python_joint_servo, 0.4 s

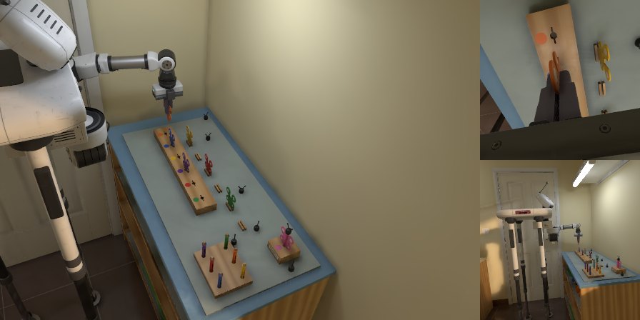R joints -95 100 82 112 77 94 72, 598 273 180, 0 0 -100, 100 -1 0, 2. Torso joints 620. Base. Camera 155 -1020 1117, 40 64 -66, 88 -46 9
arm.servo_j([-1.650, 1.754, 1.425, 1.949, 1.341, 1.636, 1.262])
arm.gripper.move(0.002)
torso.move(0.620)
base.move(0.000, 0.000, 0.000)

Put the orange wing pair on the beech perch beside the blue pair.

arm.servo_j([-1.682, 1.675, 1.537, 1.945, 1.460, 1.565, 1.319])
arm.gripper.move(0.000)
